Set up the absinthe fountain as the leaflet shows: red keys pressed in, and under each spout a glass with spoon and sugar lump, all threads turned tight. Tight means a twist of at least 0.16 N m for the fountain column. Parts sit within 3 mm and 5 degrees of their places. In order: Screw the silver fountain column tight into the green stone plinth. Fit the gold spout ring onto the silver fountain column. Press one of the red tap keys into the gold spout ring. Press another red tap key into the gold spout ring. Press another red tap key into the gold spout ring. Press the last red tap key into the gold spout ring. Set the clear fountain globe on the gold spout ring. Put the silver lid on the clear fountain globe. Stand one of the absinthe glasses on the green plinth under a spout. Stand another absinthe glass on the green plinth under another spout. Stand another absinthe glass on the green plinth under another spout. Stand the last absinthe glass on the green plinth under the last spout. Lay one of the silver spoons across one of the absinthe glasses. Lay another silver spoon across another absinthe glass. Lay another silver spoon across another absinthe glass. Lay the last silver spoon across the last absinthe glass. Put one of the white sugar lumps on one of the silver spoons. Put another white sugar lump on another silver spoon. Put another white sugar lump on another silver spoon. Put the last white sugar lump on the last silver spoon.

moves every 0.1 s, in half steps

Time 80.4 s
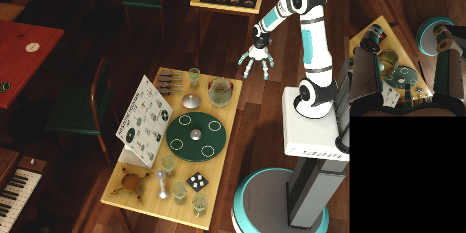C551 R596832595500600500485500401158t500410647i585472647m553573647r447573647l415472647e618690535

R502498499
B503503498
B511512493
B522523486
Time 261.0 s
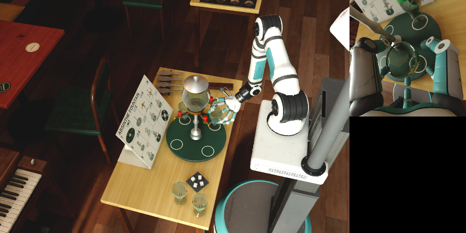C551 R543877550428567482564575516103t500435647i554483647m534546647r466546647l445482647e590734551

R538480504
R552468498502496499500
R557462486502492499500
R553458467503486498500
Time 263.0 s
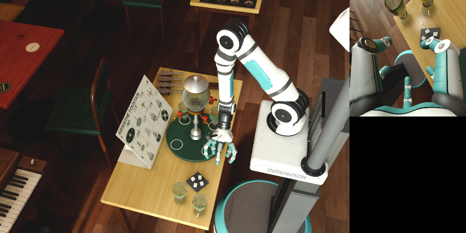C551 R539860472486582444522557579103t500435647i554483647m534546647r466546647l445482647e545707505

R409504434501464502500
R399504444498462504500
R391506457491460505500
R384508473484460502500
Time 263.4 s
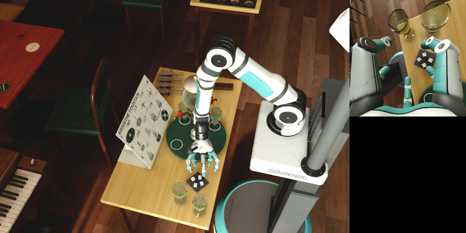C551 R518861459502582443498557582103t500435647i554483647m534546647r466546647l445482647e534711488

R383508486480460500500
R394508496480464497500
R406506502479468496500
R418510502481470495500
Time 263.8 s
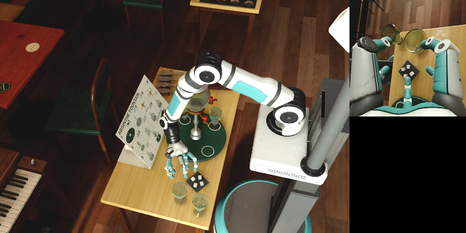C551 R491863455524572435475570567103t500435647i554483647m534546647r466546647l445482647e523728486

R432518497485474494500
R459522486488482494500
R486524478493490498500
R501516484
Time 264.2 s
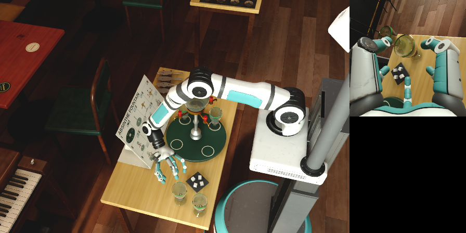C551 R482868452537564433469576557103t500435647i554483647m534546647r466546647l445482647e517745484

R504506495498500501500
hold
hold
hold
